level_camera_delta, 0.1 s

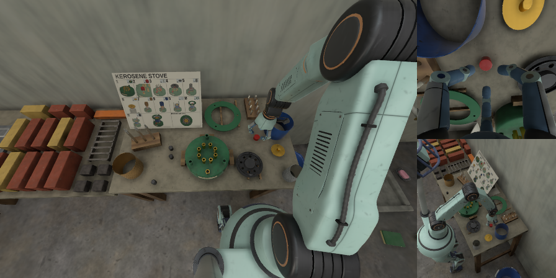R 264 677 394, 0 100 0, -58 -1 -82, 47, tips 0 -32 147, 27 16 146, -27 16 146. Base. Head 0 62. Camera 747, 0 89 46, 100 0 0

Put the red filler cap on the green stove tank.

R503512501501496500501t500500500i500500500m500500500 B500500500 E500499
